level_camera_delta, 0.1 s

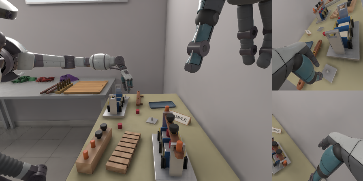R 153 31 247, 0 100 0, 93 0 37, 119, tips 21 -14 152, 30 130 154, 6 130 155. L -82 387 1151, 0 100 0, -65 0 76, 10, tips 22 -37 153, 23 -79 155, 8 -54 93. Base. Camera 461, -1 32 95, 100 2 0

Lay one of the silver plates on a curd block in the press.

R500500500t500500500i500500500m500500500 L496505498500500500499t500500500i500500500m500500500 B500500500
